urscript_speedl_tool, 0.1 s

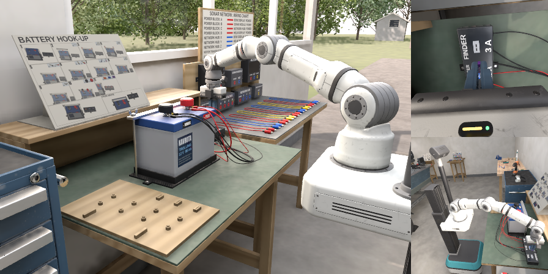R 36 365 1547, 0 100 0, 86 0 -51, 4. Base. Camera 487, 0 30 96, 100 -1 0

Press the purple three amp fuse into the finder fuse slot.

speedl(in_tool([0.042, -0.015, 0.122, 0.00, 0.00, 0.00]), a=5)
rq_move(255)
set_base([0.000, 0.000, 0.00])
